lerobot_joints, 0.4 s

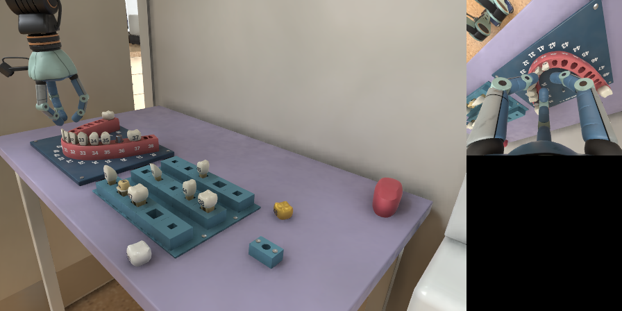R joints -37 14 109 -14 47 20, 363 259 104, 8 -2 -100, 89 44 7, 23, tips 0 -20 146, 17 10 146, -17 9 146. Torso joints 198. Base. Camera 94 -510 335, 68 62 -40, 68 -73 4
{"j1.pos": -37.2, "j2.pos": 14.0, "j3.pos": 108.9, "j4.pos": -14.3, "j5.pos": 46.5, "j6.pos": 20.0, "grip.pos": 16, "thumb_x.pos": 0.0, "thumb_y.pos": -19.7, "thumb_z.pos": 145.7, "index_x.pos": 17.1, "index_y.pos": 9.5, "index_z.pos": 146.4, "middle_x.pos": -17.3, "middle_y.pos": 9.1, "middle_z.pos": 146.2, "t1.pos": 198.3, "forward.pos": 0.0, "left.pos": 0.0, "turn_left.pos": 0.0}

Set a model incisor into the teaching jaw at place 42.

{"j1.pos": -26.2, "j2.pos": 9.5, "j3.pos": 112.5, "j4.pos": -9.4, "j5.pos": 46.5, "j6.pos": 2.0, "grip.pos": 18, "thumb_x.pos": 0.0, "thumb_y.pos": -20.2, "thumb_z.pos": 146.2, "index_x.pos": 18.3, "index_y.pos": 10.7, "index_z.pos": 146.4, "middle_x.pos": -17.8, "middle_y.pos": 10.0, "middle_z.pos": 146.1, "t1.pos": 198.2, "forward.pos": -0.1, "left.pos": -0.1, "turn_left.pos": 0.0}
